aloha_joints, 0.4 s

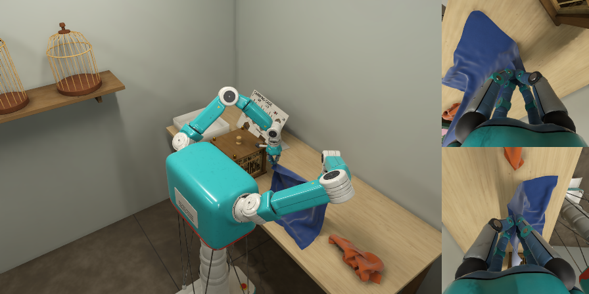R joints 126 72 -122 110 -64 65 95, 444 -291 263, 8 1 -100, -67 74 -5, 0, tips 0 -7 125, 8 0 128, 0 4 124, -10 0 126. L joints 132 27 -130 94 -38 46 139, 462 67 208, 7 -2 -100, 9 100 -1, 0, tips 0 6 124, 5 0 124, 0 -4 127, -9 0 125. Torso joints 451. Base. Camera -576 -939 1353, 46 67 -59, 81 -58 -2
[2.306, 0.473, -2.275, 1.635, -0.668, 0.808, 2.426, 0.00, 0.000, 0.006, 0.124, 0.005, 0.000, 0.124, 0.000, -0.004, 0.127, -0.009, 0.000, 0.125, 2.198, 1.256, -2.122, 1.920, -1.114, 1.139, 1.660, 0.00, 0.000, -0.007, 0.125, 0.008, 0.000, 0.128, 0.000, 0.004, 0.124, -0.010, 0.000, 0.126, 0.451, 0.000, 0.000, 0.000]

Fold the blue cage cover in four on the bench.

[2.194, 0.375, -2.331, 1.490, -0.719, 0.715, 2.443, 0.00, 0.000, -0.018, 0.107, -0.027, 0.000, 0.096, 0.000, 0.034, 0.097, 0.026, 0.000, 0.097, 2.075, 1.151, -2.150, 1.811, -1.221, 0.973, 1.663, 0.00, 0.000, 0.019, 0.106, -0.035, 0.000, 0.096, 0.000, -0.028, 0.096, 0.027, 0.000, 0.096, 0.452, 0.000, 0.000, 0.000]
